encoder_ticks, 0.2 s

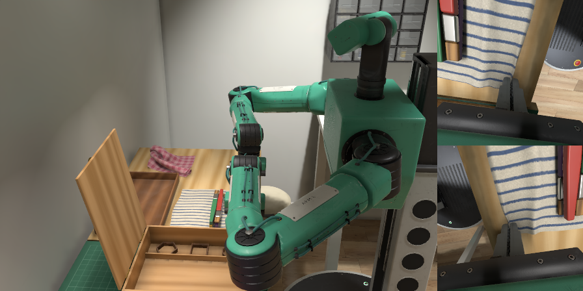R joints 78 28 -87 128 79 -95 10, 389 -53 793, 1 -1 -100, 100 0 1, 2. L joints 83 48 -92 135 80 -88 -2, 390 165 793, 1 0 -100, -100 0 -1, 2. Torso joints 494. Base. Camera 340 1185 1575, 10 -89 -44, -99 -10 -2
2932,2365,1058,3504,2947,968,2157,2,2987,2592,1001,3588,2962,1042,2021,2,494,0,0,2048

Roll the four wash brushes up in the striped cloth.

2931,2363,1057,3518,2947,965,2173,1,2986,2594,1001,3605,2960,1039,2035,1,494,0,0,2048
